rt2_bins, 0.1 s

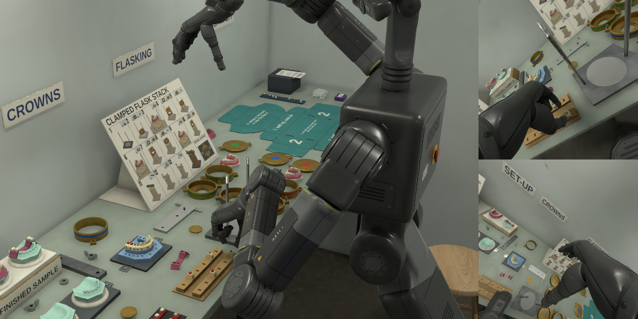R 431 73 511, 0 0 -100, 100 0 0, 96, tips 15 -12 123, 21 106 124, 4 106 125, -13 107 122, -28 104 102. L 342 91 61, 0 0 -100, -100 1 0, 11, tips 15 -29 124, 15 -66 125, 7 -43 74, -10 -40 66, -21 -39 59. Base. Camera -288 1313 944, 40 -81 -43, -90 -44 0

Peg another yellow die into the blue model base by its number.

0 128 128 128 128 128 128 0 128 128 128 128 128 128 128 128 128 128 128 128 128 128 128 128 128 124 128 128 128 227 128 128 128 128 128 128 128 128 128 128 128 128 128 128 128 128 128 128
